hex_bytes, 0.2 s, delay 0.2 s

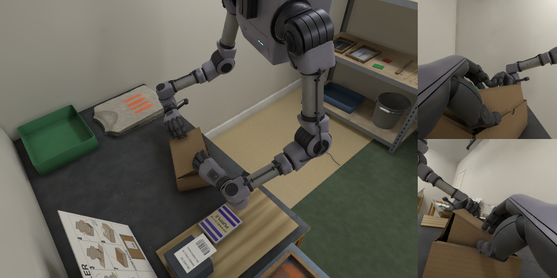R -159 878 918, 42 62 -66, -7 -71 -70, 22, tips 17 31 123, 22 68 125, 5 69 125, -12 65 122, -32 65 109. L -54 865 762, -23 44 87, 68 71 -18, 50, tips 15 -14 124, 23 -79 125, 5 -79 125, -14 -81 122, -35 -81 110. Base. Camera 978, -4 70 71, 100 6 0

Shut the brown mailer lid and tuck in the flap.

8128017F28C37DB80DC038198267F680080080080080080080180D7F68008008008497E97AD7EE8208006557FC84080080E7B48008007A98018007AB8007E87B07FE800800800
